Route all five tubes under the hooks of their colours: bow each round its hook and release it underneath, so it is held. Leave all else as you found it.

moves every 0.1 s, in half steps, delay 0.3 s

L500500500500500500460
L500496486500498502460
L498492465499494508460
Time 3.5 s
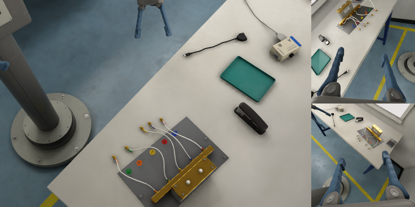C562 R395694370579561495516472405124e290694323 L504744457509564424410538522124e442738556

L496486432498488514500
L493482403497482520460
L490478385496478522460
L490478374496474522460e560488435
L488480372497472520468e558498425
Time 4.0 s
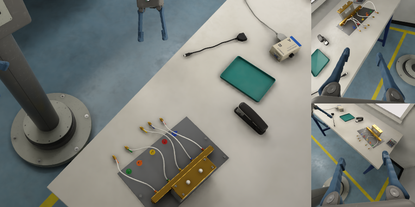C562 R395694370579561495516472405124e290694323 L504742448509564424407533517075e447736553

L486484370495470519500
L484486369495468517500
L482488369495466517500
L480492369495466515500e539526381
L478494370496464513500e532530374
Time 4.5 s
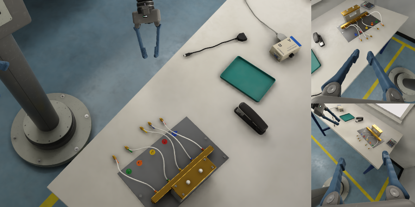C562 R395694370579561495516472405124e290693323 L502739424514565425402519499027e458735539

L476498370498464512500e527528367
L476500372498462510500e529508371
L475502374500462510500e533480380
L475504378501460508500e536458387
L474506380501460508500e536438387
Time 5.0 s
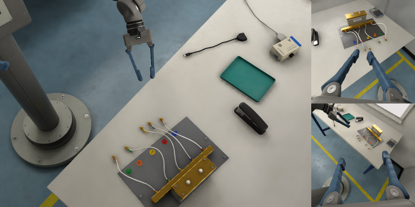C562 R395694370579561495516472405124e290693323 L498738398525566429404509475027e466739514

L472508379503460509500e540410389
L474510382502462511500e538384385
L476510382504462511500e530374377
L477510386504462511500e511384368
L479508387504460513500e491404356
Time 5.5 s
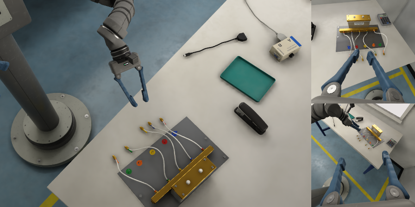C562 R395694370579561495516472405124e290693323 L492740374538569438413504450027e473726491

L478508384504462513500e473416351
L478508382503462515500e457420350
L478512380503464517500e443420350
L478514380503464519500e429422351
L482524383502466521500e412434355
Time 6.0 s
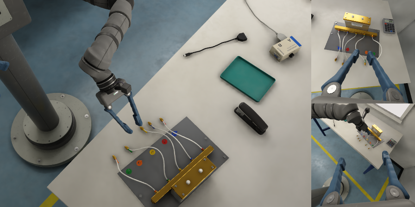C562 R395694370579561495516472405124e290693323 L488742351547574452429498429027e472707463

L484538385502468521500e397452358
L487556402501474518500e395482378
L491572423498480514500
L494576450
L499572469497494504500
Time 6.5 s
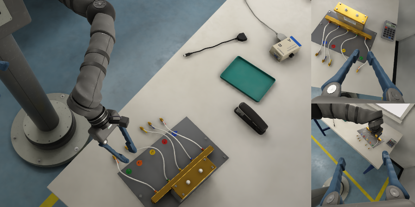C562 R395694370579561495516472405124e290693323 L485748328546581465448492415027e455695435

L501558484500498502500
L502542490
L503526496
hold
hold
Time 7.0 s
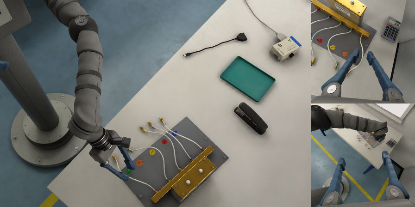C562 R395694370579561495516472405124e290694323 L485760321545583467453490412027e445701425

hold
L500502498
L501510496
L503518494500502500500
L503526494
L505528495
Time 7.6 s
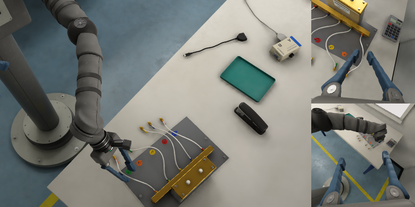C562 R395694370579561495516472405124e290694323 L485761321545583466453490412027e444702425

L505524495
L503518494
hold
hold
hold
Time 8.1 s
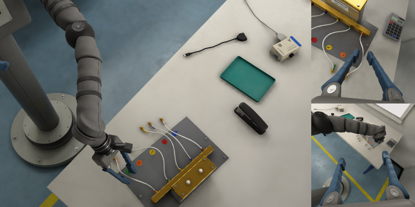C562 R395694370579561495516472405124e290694323 L486766320545583466453490413027e441705423

hold
L500500500500500500473
hold
hold
hold
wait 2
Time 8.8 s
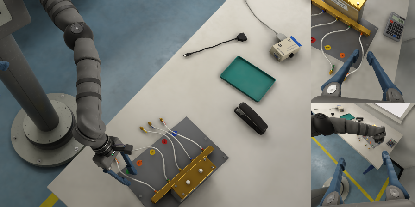C562 R395694370579561495516472405124e290694323 L486767319545583466452490413025e441705423

L500500500
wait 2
L511500508500506500500
L521502518502514498500
L536502529503522496500
L547504535503526494500
L554508538503528494500
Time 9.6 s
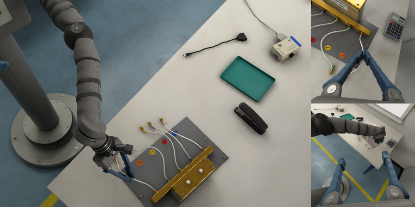C562 R395694370579561495516472405124e289694323 L486767320545583466451490413002e443705424

L558512541503530492500
L558516541503530492500
L558518541503532492500
L558522539503532492500
L555526536502532490500
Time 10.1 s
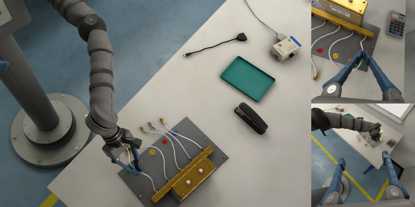C562 R395693370579561495516472405124e289694323 L494767326541582460436494423002e455706436

L544540528498526489500
L531552520494520489500
L517562509490512490500
L510558502486506487500
L503546496482502487500
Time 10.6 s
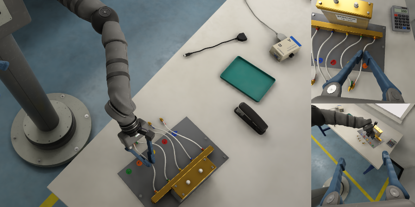C562 R395693370579561495516472405124e290694323 L504771334538580453422500437002e463710447

L497530493482500487500
L488514486486500489500
L481506478
L476504474
L475504471500502502500
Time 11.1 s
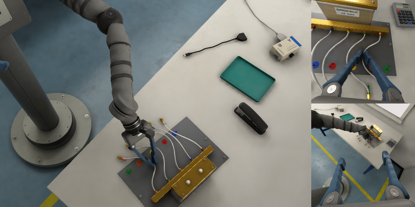C562 R395694370579561495516472405124e290694323 L506780335542572445421500439002e464717452

L478496476507502507500
L483490479514502513500
L489486484523502518500
L496484489527500521500
L495488491521502518500
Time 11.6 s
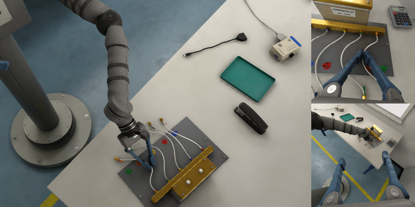C562 R395694370579561495516472405124e290694323 L503780333543571444421500439002e462717449

hold
L495498493
hold
hold
hold
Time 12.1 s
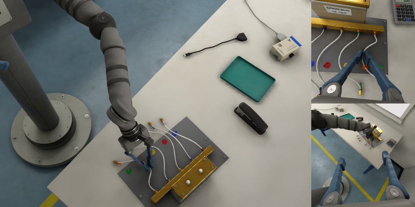C562 R395693370579561495516472405124e290694323 L502778332535582454420500439003e458712441

L499500494502500500523
L497498493
L496492497
L492474509500494502500
L495456528497484506500
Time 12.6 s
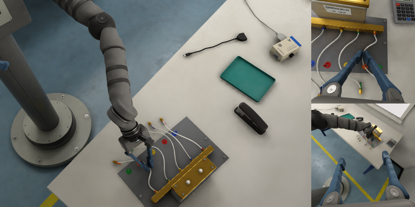C562 R395694370579561495516472405124e290694323 L502778332535582455420500439005e458712441

L503446541495472507500
L514450549494464509500
L526460559494460509500
L537474567494460509500
L543492568494462509500
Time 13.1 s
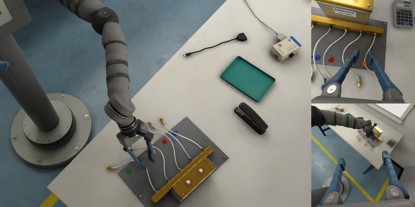C562 R395694370579561495516472405124e290694323 L502770336537582457428497431026e462707446

L544512561495468507500
L534530540497478506500
L523538518
L514534502
L507526497500498500500
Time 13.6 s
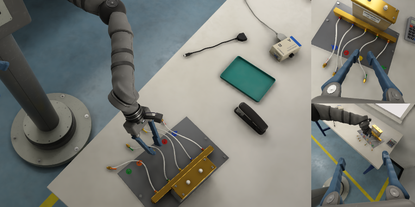C562 R395694370579561495516472405124e290694323 L509769348542583464447490416026e467706454

hold
hold
hold
hold
L500500500500500500474
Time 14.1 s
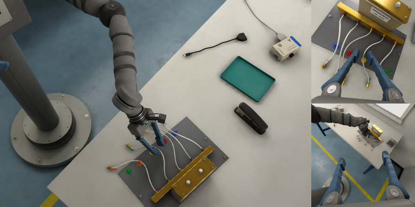C562 R395694370579561495516472405124e290694323 L511774349543583465449490415026e467709453

hold
hold
hold
hold
hold
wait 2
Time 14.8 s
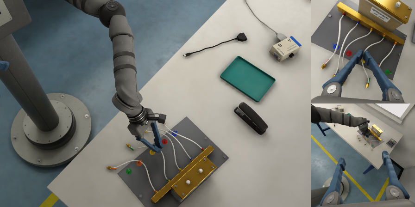C562 R395694370579561495516472405124e290694323 L511774348542583464449490415002e467709453

L492492490498500500500
L481482480496498499500
L465472467494498501500
L455466458494496501500
L444468448492496501500
L439472441492494501500
L437482432490494500500
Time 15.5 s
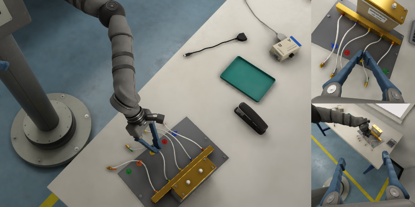C562 R395694370579561495516472405124e290694323 L507770345543582463450487414002e466707451

L438494424490494500500
L447506418489494502500
L456518413489494502500e436506426
L468524413488494500500e428510422
L476532419490496498500
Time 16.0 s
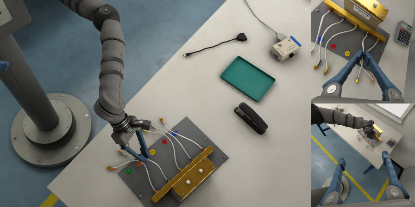C562 R395694370579561495516472405124e290694323 L496767334544581460453482413002e459707441

L484544438493496495500
L490556462495496491500
L495558483499496484500
L497550493504496476500e458522474
L498536500509498473500e460508473
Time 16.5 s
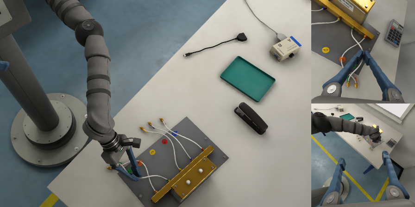C562 R395694370579561495516472405124e290693323 L491773318546578457457477413002e444710427

L500518502511498473500e464496473
L503506509507498481500e488488488
L503504519e513484504
L506504525e531480518
L507504530502500502500e539478523
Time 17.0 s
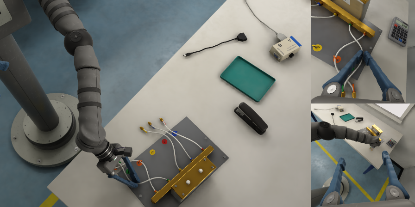C562 R395694370579561495516472405124e290694323 L491780317558571461456487411002e438712422

L503500529507502509500
L499494526511502518500
L492492523516502527500
L487492518516504533500
L486496512514502527500
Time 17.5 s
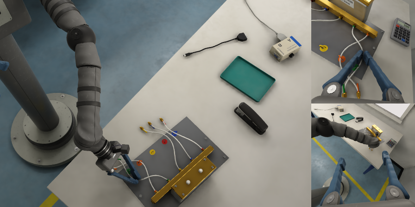C562 R395694370579561495516472405124e289694323 L491780321559571462456489411002e444708426

hold
hold
hold
hold
hold
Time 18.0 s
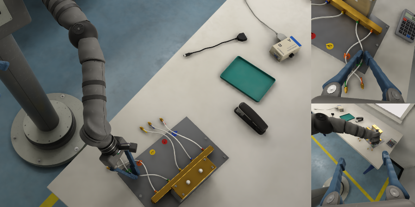C562 R395694370579561495516472405124e290694323 L490778324547582468456490411002e444706425

L494500499500502502512
L493494503
L496474513504506503500
L501454527508512503500
L527440543511518504500
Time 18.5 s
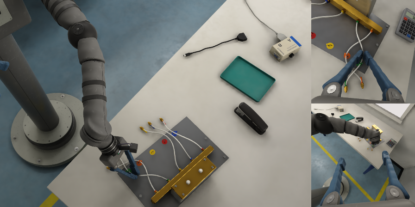C562 R395694370579561495516472405124e290694323 L490778325546583468456490411002e444706426

L557438559513522506500
L580448567513522506500
L591456571513522506500
L599464574511518504500
L603468575510516504500
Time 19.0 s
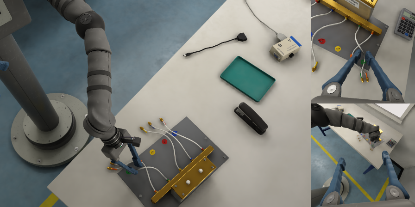C562 R395694370579561495516472405124e289694323 L494769331541585468448494415014e454698434

L605476575508514501500
L603482575508514501500
L594494567508512501500
L581504557506510501500
L558522539
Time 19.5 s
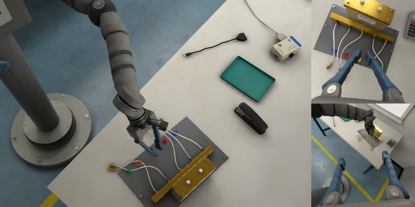C562 R395694370579561495516472405124e289694323 L513763346535589470438498421014e462695444

L537532523502502500500
L519532509
L506524501
L502514500
hold
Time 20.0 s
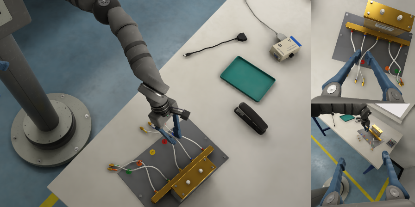C562 R395694370579561495516472405124e290694323 L526765355533590471434500425014e463698446

L502504500
hold
hold
L500500500
hold
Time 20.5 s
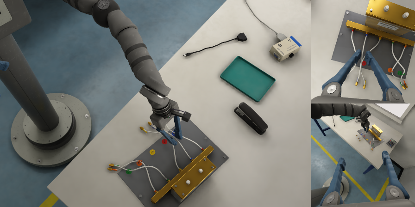C562 R395694370579561495516472405124e290694323 L527768355533590471434500425014e463699445

L500500500500500500486
hold
hold
hold
hold
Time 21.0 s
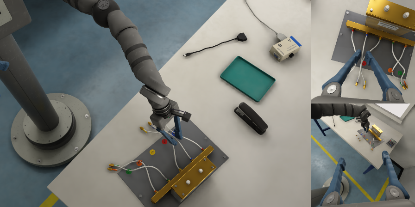C562 R395694370579561495516472405124e290694323 L527768355533590471434500425012e463699445

hold
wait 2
L511502506500508498500
L522504514502518498500
L537508523501526496500
L546514526499532494500
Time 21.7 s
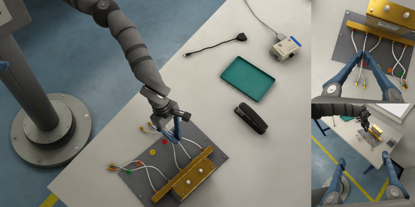C562 R395694370579561495516472405124e290694323 L527768355533590471434500425002e463699445

L550522527495534491500
L550530525492534488500
L540544517482526487500
L525552508474518485500
L512556502466510484500
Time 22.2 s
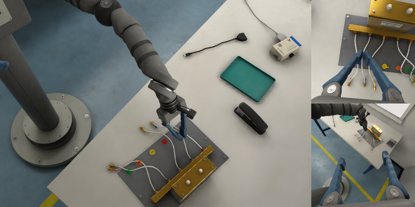C562 R395693370579561495516472405124e290694323 L534769360530589466422503438002e466702450

L503550496462504483500
L497540493464502484500
L493528491470502487500
L488516488479502490500
L482508485
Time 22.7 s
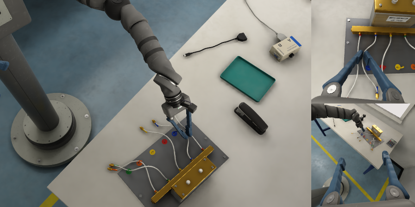C562 R395693370579561495516472405124e289694323 L538778363535578449416502445002e473711467

L479506482
L477504482
L481498482507500505500
L484490485516500511500
L490486486526500517500
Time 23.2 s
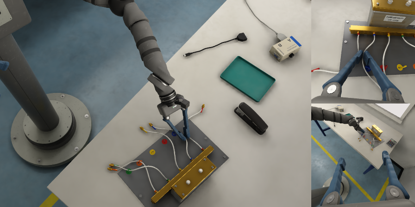C562 R395693370579561495516472405124e290694323 L536780362540570440416501445002e474713472

L494486487529502519500
L496492489522502516500
L496496489
hold
L498502489502500502500
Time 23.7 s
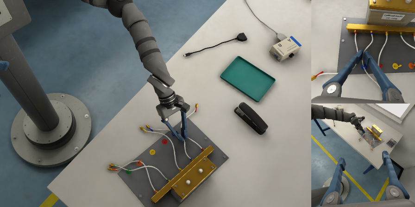C562 R395693370579561495516472405124e290694323 L535778361534580450416501445002e471708463

hold
hold
hold
L500502490498500500524
L497500491
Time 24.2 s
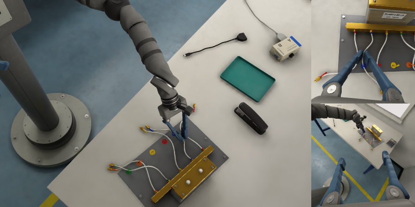C562 R395693370579561495516472405124e290694323 L534778361531583453416500445002e471708461

L495492493500502500500
L486468498507508497500
L477444504513514496500
L465432494522522492500
R500500500 L454444474526528488500
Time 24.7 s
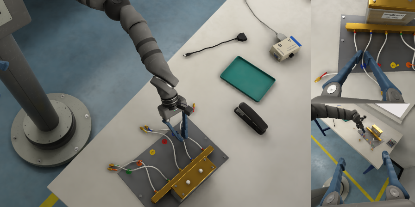C562 R395694370579561495516472405124e289694323 L533777360531583453416500446022e471707461

L446478450526530488500
L451512445524526488500
L465538455517518493500
R500500500 L483548471
L497544485
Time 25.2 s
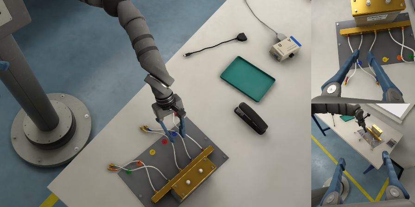C562 R395694370579561495516472405124e289694323 L525768355529587461408514463026e468699454

L501532494
L503518496
hold
hold
hold
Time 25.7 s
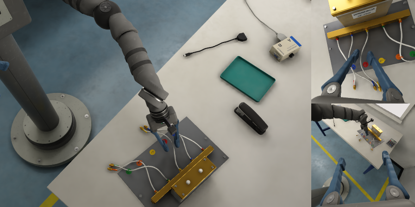C562 R395694370579561495516472405124e289694323 L523775351529589464407517467026e463704446

hold
hold
hold
hold
L500500500500500498474
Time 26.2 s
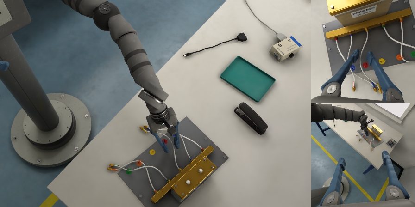C562 R395694370579561495516472405124e289694323 L523776351529588463407517467026e463704446

hold
hold
hold
hold
hold
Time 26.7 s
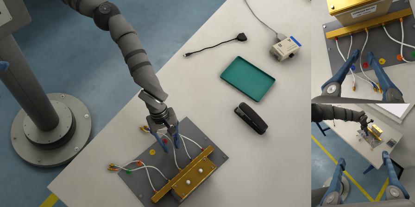C562 R395694370579561495516472405124e289694323 L523776351530588464407518467026e463704446

hold
hold
L495490495500492502500
L488482490497484504500
L478478486495472507500
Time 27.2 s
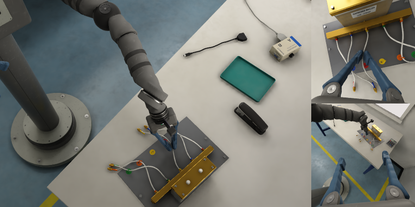C562 R395694370579561495516472405124e289694323 L523776351530588464407518467002e463704446

L469484482494462509500
L465494478492456509500
R500500500 L464502475492454509500
L466506474490454508500
L470508472488456508500
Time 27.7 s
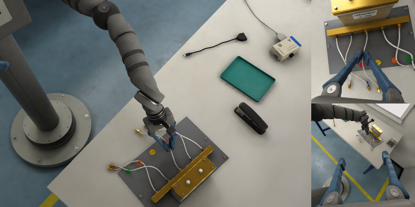C562 R395694370579561495516472405124e289694323 L520773349532589466413513453002e462701444

L477508470486456510500
L485508469482458509500
L491506468478458510500
L497506469477460506500
L503512472479468494500
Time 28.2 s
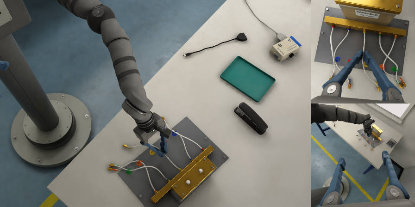C562 R395694370579561495516472405124e290694323 L514774344536589470431504428002e457702438

L508520479483478481500
L508530487489486468500
L511534494491494460500
L511530498490498462500
L511522504489500470500
